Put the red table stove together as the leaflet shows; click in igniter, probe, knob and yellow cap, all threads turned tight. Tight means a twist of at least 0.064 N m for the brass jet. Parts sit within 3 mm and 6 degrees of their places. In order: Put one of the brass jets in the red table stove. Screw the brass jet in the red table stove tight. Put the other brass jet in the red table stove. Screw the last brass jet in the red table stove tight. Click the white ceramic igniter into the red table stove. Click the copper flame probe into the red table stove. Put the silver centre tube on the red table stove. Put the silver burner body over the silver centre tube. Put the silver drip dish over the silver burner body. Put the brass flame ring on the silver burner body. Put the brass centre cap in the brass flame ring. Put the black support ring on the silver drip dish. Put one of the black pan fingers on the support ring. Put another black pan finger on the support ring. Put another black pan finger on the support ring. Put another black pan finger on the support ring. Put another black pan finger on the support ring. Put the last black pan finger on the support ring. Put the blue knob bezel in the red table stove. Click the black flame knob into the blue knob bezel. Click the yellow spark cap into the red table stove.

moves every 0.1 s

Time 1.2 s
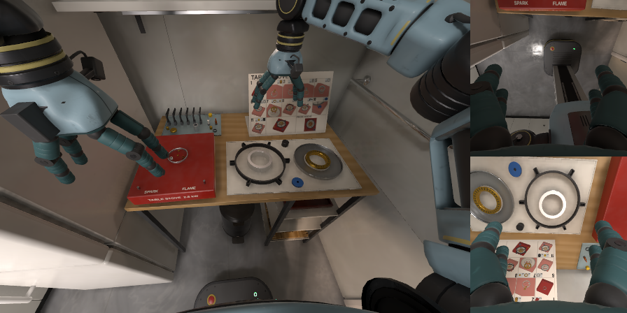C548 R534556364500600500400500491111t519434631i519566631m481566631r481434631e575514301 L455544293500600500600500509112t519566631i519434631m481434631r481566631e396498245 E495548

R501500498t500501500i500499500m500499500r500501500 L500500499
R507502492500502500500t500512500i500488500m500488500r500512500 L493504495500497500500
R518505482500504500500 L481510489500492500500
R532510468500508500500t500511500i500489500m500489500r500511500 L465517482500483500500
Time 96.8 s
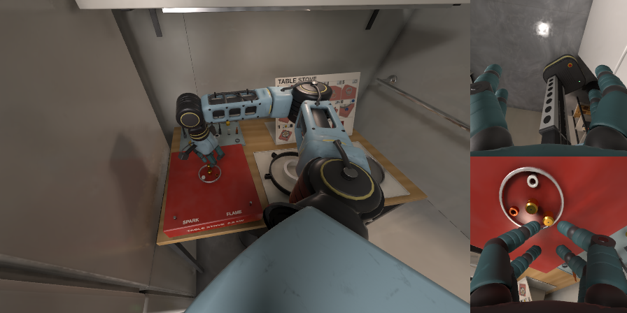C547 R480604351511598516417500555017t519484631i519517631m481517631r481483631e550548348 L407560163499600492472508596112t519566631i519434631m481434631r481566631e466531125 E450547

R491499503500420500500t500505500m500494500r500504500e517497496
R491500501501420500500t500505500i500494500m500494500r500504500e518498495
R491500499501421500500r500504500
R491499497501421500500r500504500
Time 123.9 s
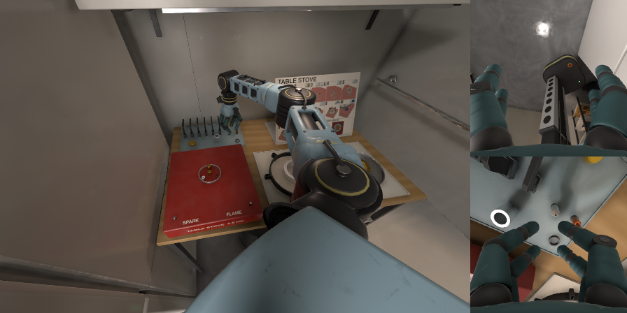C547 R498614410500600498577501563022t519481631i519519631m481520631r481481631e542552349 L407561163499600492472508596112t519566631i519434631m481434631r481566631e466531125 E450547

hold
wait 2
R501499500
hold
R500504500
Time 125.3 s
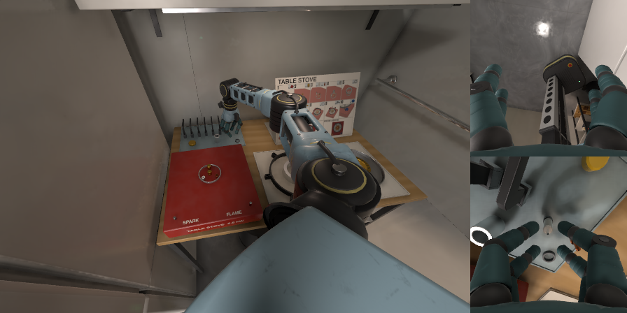C547 R498622413500600500577500564022t519481631i519519631m481519631r481481631e538556349 L407561163499600492472508596112t519566631i519434631m481434631r481566631e466531125 E450547

hold
Rt500505500i500495500
Rt500505500i500495500m500495500r500506500
Rt500505500i500495500m500495500r500506500
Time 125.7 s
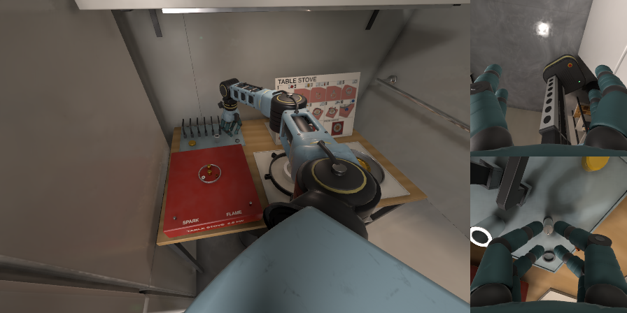C547 R498622413500600500577500564012t519486631i519514631m481515631r481486631e538556349 L407561163499600492472508596112t519566631i519434631m481434631r481566631e466531125 E450547

Rt500505500i500495500
Rt500500499i500500499m500495500r500506500
Rt500499499i500500499m500495500r500506500
Rm500495500
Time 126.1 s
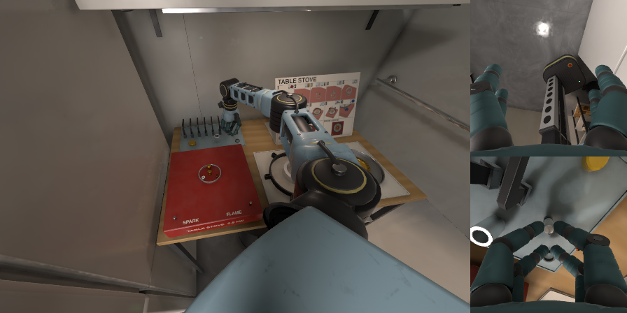C547 R498622413500600500577500564010t519487631i519514631m481509631r481493631e538556349 L407561163499600492472508596112t519566631i519434631m481434631r481566631e466531125 E450547

Rm500495500
Rt500504499i500494498m500495498r500506497
Rt500509496i500486494m500487493r500514492
Rt500514494i500478490m500480488r500522487
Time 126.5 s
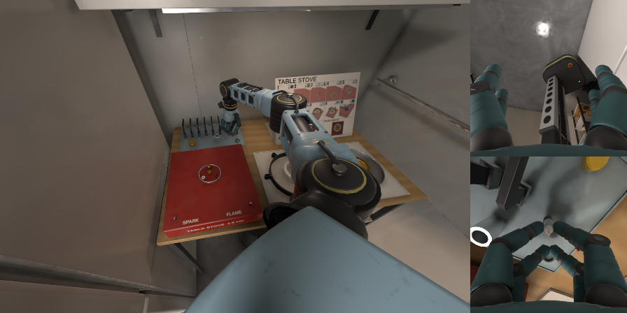C547 R498622413500600500577500564008t519488631i519512631m481507631r481495631e538556349 L407561163499600492472508596112t519566631i519434631m481434631r481566631e466531125 E450547

Rt500514494i500478489m500480488r500522487
Rm500480488
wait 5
R500499498
hold
